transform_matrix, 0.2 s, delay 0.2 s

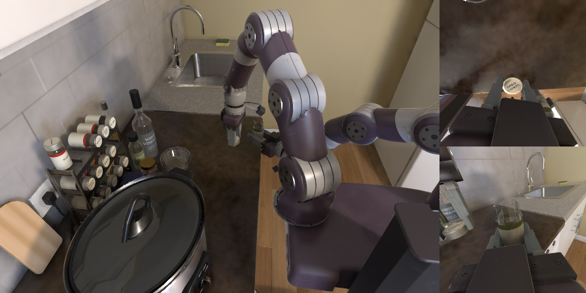R 490 314 73, 65 76 -5, 76 -65 0, 41. L 411 387 107, 1 1 -100, 97 -25 1, 40. Camera -381 305 738, 76 13 -64, 15 -99 -3
right matrix: 0.030 0.758 0.651 0.490 0.036 -0.652 0.758 0.314 0.999 0.000 -0.047 0.073; gripper: 0.041
left matrix: 0.252 0.968 0.010 0.411 0.968 -0.252 0.008 0.387 0.010 0.008 -1.000 0.107; gripper: 0.040

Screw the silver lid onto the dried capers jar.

right matrix: 0.032 0.759 0.651 0.491 0.037 -0.652 0.758 0.314 0.999 0.000 -0.049 0.073; gripper: 0.031
left matrix: -0.479 0.878 0.009 0.428 0.878 0.479 0.005 0.366 0.000 0.011 -1.000 0.172; gripper: 0.030
